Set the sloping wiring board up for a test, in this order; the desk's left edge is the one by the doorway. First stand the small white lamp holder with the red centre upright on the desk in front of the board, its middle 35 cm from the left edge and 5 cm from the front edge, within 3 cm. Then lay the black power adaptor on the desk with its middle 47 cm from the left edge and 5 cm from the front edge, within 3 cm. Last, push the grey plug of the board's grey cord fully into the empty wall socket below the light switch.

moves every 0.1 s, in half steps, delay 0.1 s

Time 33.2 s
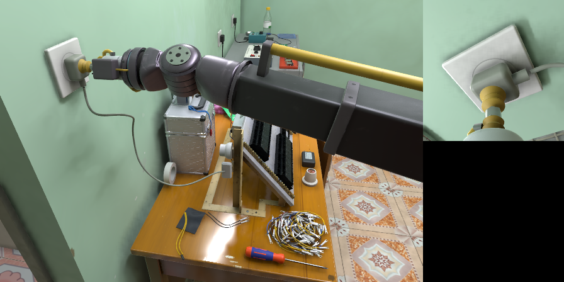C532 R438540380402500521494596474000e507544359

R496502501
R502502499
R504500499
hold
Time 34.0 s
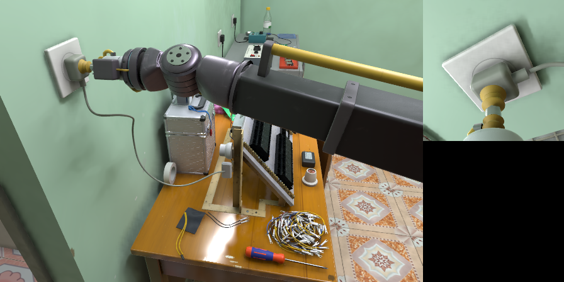C532 R438540380402500522494596474040e508543358

R509500496
R520500496
R534500493
R554500489
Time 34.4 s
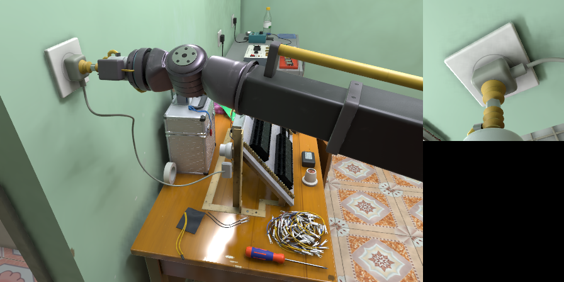C532 R441540379402500521494596474040e510543358

R568500486
R573500484
R567500484
R552500490
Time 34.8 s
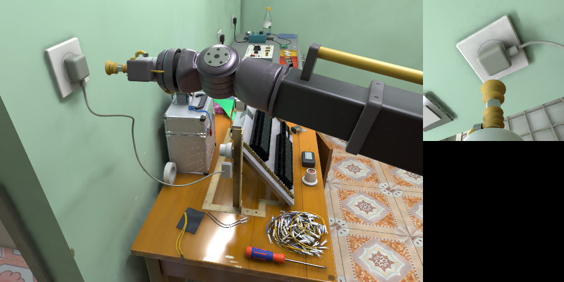C532 R456540376402500521494596474040e525544354

R536500494
R518500497
hold
hold
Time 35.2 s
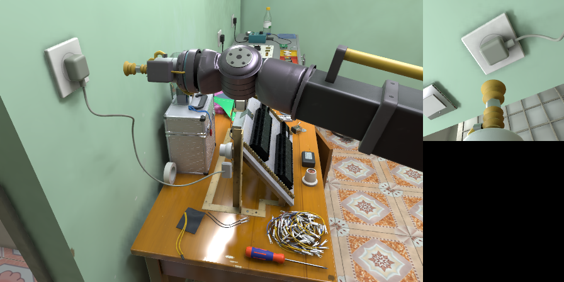C532 R461540375402500521494596474040e530544353

R500500500
hold
hold
hold
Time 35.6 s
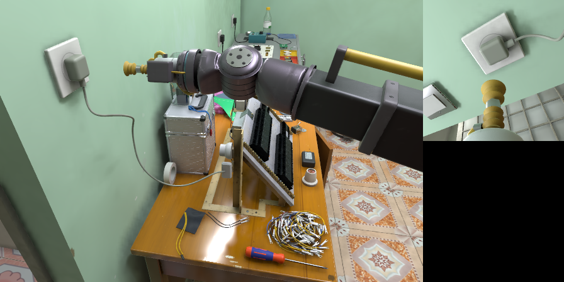C532 R461540375402500521494596474040e530544353

hold
hold
hold
hold
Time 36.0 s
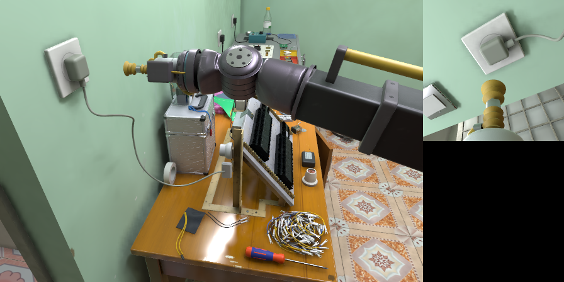C532 R461540375402500521494596474040e530544353

done
